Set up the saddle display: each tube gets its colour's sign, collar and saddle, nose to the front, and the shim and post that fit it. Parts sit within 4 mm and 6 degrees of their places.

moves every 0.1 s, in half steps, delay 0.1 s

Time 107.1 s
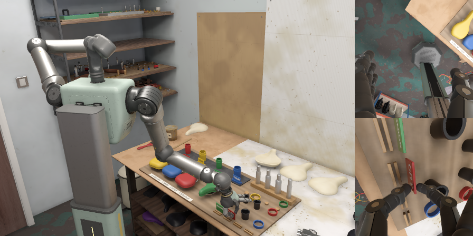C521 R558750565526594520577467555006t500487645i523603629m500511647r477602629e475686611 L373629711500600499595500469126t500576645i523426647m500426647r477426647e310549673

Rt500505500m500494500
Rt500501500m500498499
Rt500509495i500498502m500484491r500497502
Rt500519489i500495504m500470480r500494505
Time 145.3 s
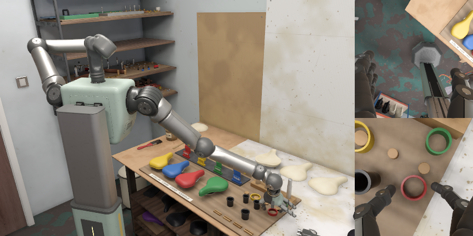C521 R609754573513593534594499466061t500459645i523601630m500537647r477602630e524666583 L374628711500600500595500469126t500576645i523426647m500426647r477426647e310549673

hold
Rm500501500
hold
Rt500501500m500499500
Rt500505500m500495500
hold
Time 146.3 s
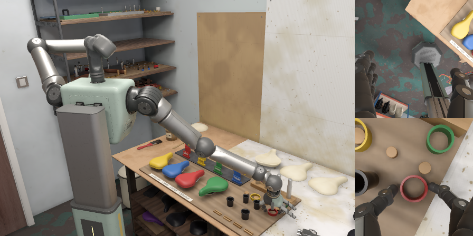C521 R609756573513593534594499466051t500464645i523602629m500532647r477603629e524666583 L373628711500600500595500469126t500576645i523426647m500426647r477426647e310549673

Rt500505500m500495500
Rt500502500m500499500
Rt500505499i500499501m500493498r500498502
Rt500510498i500495504m500486496r500494505
Rt500514497i500494505m500480494r500494505
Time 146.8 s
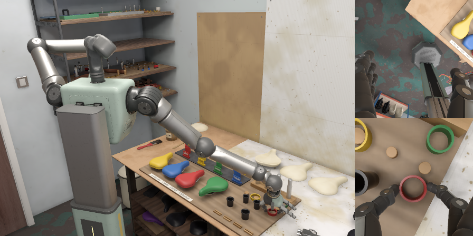C521 R609756573513593534594499466045t500466645i523602629m500529647r477603629e524666583 L373628711500600500595500469126t500576645i523426647m500426647r477426647e310549673

Ri500494505r500494505
Rt500515496i500494505m500481494r500494505
Ri500493505r500494505
Ri500493505r500493505
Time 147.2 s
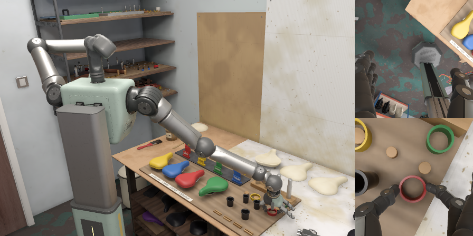C521 R609756573513593534594499466042t500467645i523596635m500527646r477596635e524666583 L373628711500600500595500469126t500576645i523426647m500426647r477426647e310549673

Rt500514497i500493504
R498494499i500493504
R497476498i500493504r500497502
R496454500i500493504r500496502
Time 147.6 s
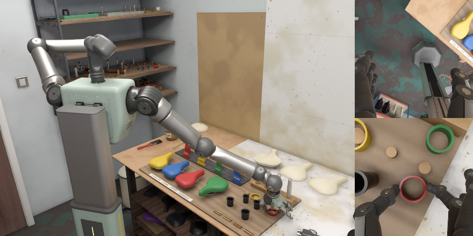C521 R609755573513593534594499466042t500468645i523587641m500527646r477589640e524666583 L374628711500600500595500469126t500576645i523426647m500426647r477426647e310549673

R491430511
R483414525
R471418546i500497501r500497502
R461434563r500496502
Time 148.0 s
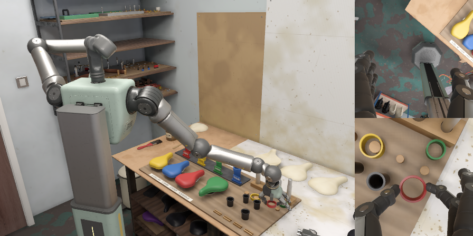C521 R608742575514593534594499466042t500468645i523580644m500527646r477585642e519671590 L374628711499600500595500469126t500576645i523426647m500426647r477426647e310549673

R453454579
R448474588
R444488590
R444496588r500498500
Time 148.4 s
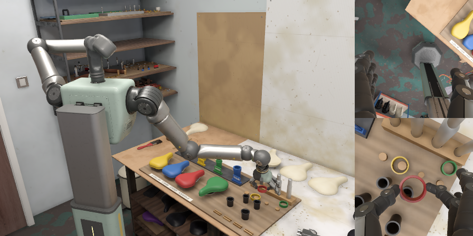C521 R598731592514593533594498466042t500468645i523578645m500527646r477581644e506678600 L373628711500600500595500469126t500576645i523426647m500426647r477426647e310549673

R445498589
R445498589r500498501
R445500589
R445500589
